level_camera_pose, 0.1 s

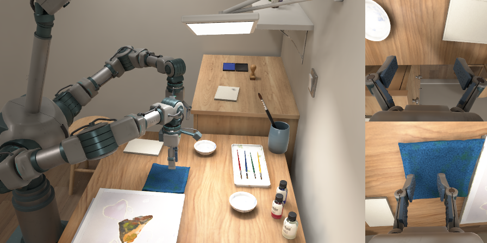R -44 800 1116, 0 100 -4, -16 -4 -99, 39. L -40 741 1344, -2 100 -7, -99 -1 15, 96. Base. Camera 867, -1 49 87, 100 1 0
R489700529500600496484496401039 L490685586498600493401499515096 B500500500

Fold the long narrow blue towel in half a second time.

R486698537500600493484493402039
